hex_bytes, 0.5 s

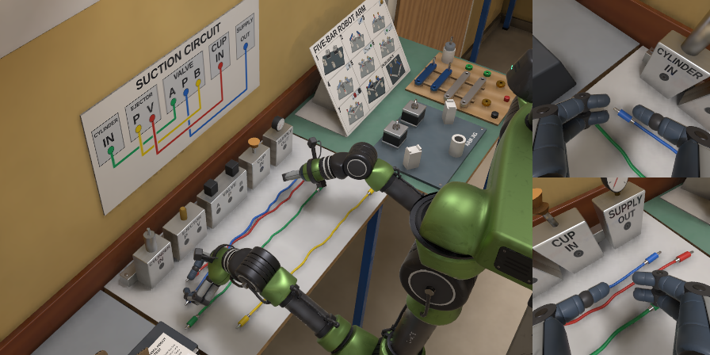R 91 1315 1374, -35 68 65, 90 5 43, 27, tips 0 -23 129, 12 22 130, -12 22 130. L -184 1314 986, -73 69 -1, -5 -4 100, 27, tips 0 23 129, 12 -22 130, -12 -22 130. Base. Camera 1384, 0 70 72, 100 0 0

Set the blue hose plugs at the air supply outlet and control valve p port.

71298B7744B673AAE0C828008008008008008008008008007606767ECABD731584C80800800800800800800800800800800800800
